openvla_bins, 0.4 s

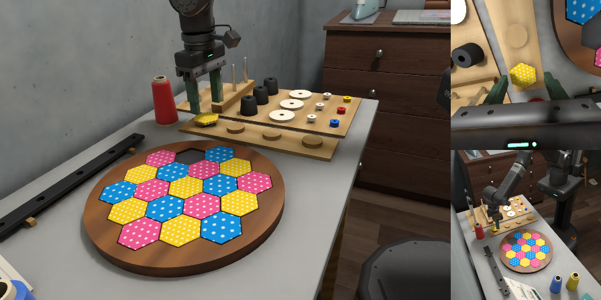R -43 -105 711, 7 86 51, -58 45 -68, 64. Camera 334, -7 -86 -51

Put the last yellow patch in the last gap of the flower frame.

126 133 140 128 128 128 149
